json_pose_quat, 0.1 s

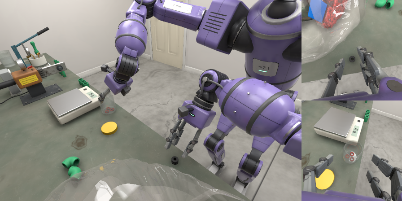R 536 -491 126, 7 -64 -76, -99 -11 0, 110. L 522 -78 80, 49 -11 -86, 2 -99 13, 46. Camera 818 138 538, -53 -62 -58, -73 68 -7
{"right": {"position": [0.536, -0.491, 0.126], "rotation": [0.227, 0.700, -0.626, 0.257], "gripper": 0.110}, "left": {"position": [0.522, -0.078, 0.080], "rotation": [0.062, 0.965, 0.028, 0.255], "gripper": 0.046}}

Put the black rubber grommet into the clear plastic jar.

{"right": {"position": [0.537, -0.495, 0.122]}, "left": {"position": [0.524, -0.078, 0.075], "rotation": [0.063, 0.965, 0.029, 0.254]}}
